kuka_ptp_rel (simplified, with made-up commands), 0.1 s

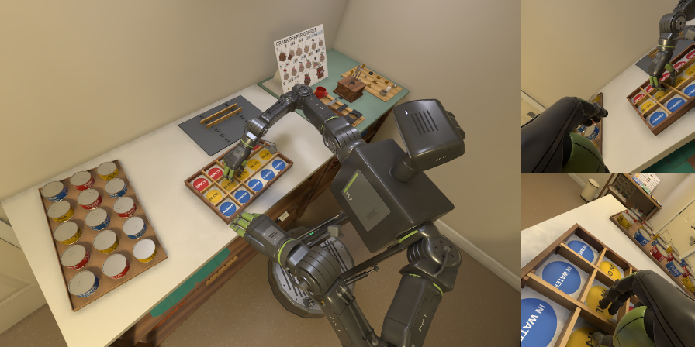R joints -18 84 16 124 77 -49 10, 416 -333 30, 9 5 -99, 91 41 10, 31, tips 16 22 125, 24 68 125, 6 69 125, -10 41 66, -22 39 59. L joints 85 31 -51 99 93 -73 -2, 474 10 245, 10 -27 -96, -34 89 -29, 96, tips 15 12 123, 21 -106 124, 4 -106 125, -13 -107 122, -28 -104 102. Torso joints 344. Base. Camera 626 220 851, -31 -52 -80, -92 37 12

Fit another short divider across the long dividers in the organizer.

R: PTP_REL {A1 -0.47, A2 0.21, A3 0.77, A4 -0.02, A5 0.38, A6 -0.13, A7 -0.05}
R: GRIP(28.5)
R: SET_thumb({thumb_x -0.8, thumb_y 0.9, thumb_z 0.0})
L: PTP_REL {A1 -0.43, A2 0.39, A3 -0.44, A4 0.48, A5 -0.13, A6 0.65, A7 -0.09}
SET_torso({t1 4.2})
